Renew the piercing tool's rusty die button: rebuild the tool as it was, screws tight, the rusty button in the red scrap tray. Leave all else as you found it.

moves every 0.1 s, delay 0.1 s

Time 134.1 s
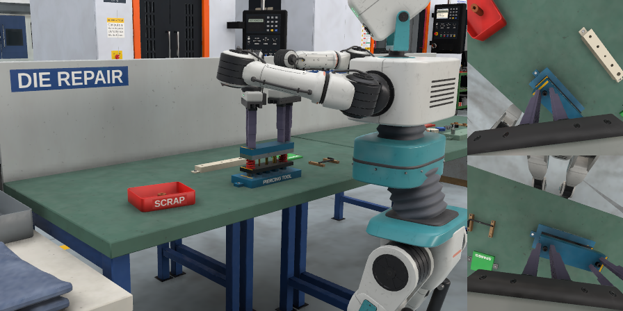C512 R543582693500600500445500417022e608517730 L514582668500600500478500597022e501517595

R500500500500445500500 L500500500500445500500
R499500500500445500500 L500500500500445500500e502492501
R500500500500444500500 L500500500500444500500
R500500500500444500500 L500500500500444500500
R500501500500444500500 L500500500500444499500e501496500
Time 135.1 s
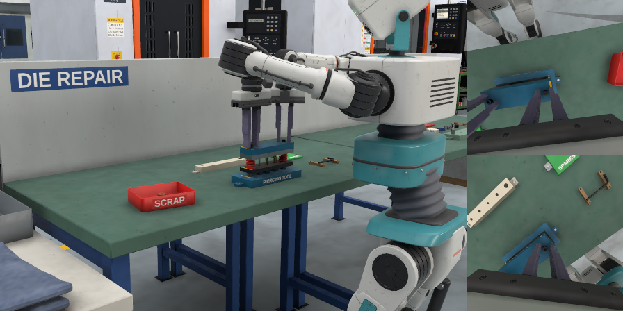C512 R543582693500600500600500499022e607522730 L514582669500600500430500428022e502510594

R500500500500445500500 L500500500500444500500
R500500500500444500500 L500500500500444499500
R500500500500444500500 L500500500500444499500e503491500
R500500500500444500500 L500500500500444500500
R500500500500444500500 L500499500500444500500
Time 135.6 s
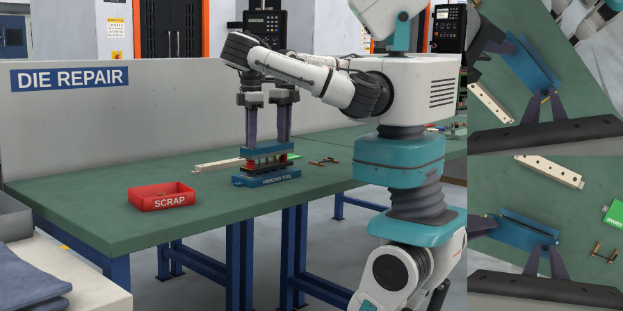C512 R543582693500600500549500587022e607524730 L514582668500600500530500405022e504506594

R500500500501447500478 L500500500500447500478e503492500
R500500500501458500500 L500500500500458500500
R500500500500472500500 L500500500500472500500
R500500500500486500500 L500500500500486500500
L500500500
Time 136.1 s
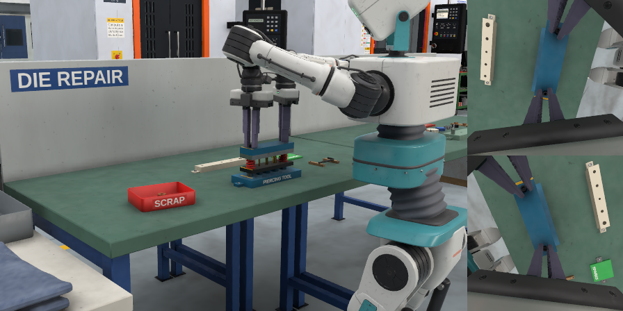C512 R543582693500600500474500596012e607525730 L514582668500600500588500453012e505503595

hold
hold
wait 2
R500500500500524500500 L500500500500524500500
R500500500500547500500 L500500500500547500500e497507499
R500500500500554500500 L500500500500555500500
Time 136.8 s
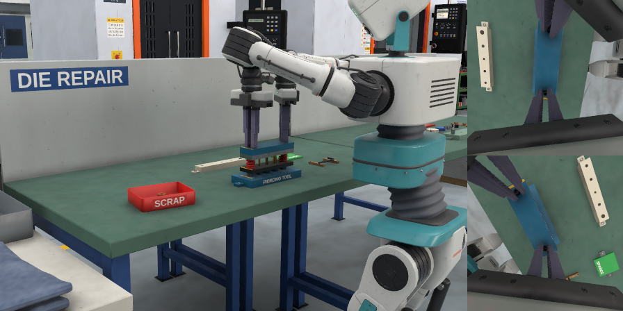C512 R543582693500600500498500600012e607525730 L514582668500600500574500433012e505503595

R500500500500555500500e501494500 L500500500501555500500e497507499
R500500500500556500500 L500500500501555500500
R500500500500556500500 L500500501500556500500
R500500500500555500500 L499500501500556500500e498507501
R500500500500555500500 L499500501500555500500
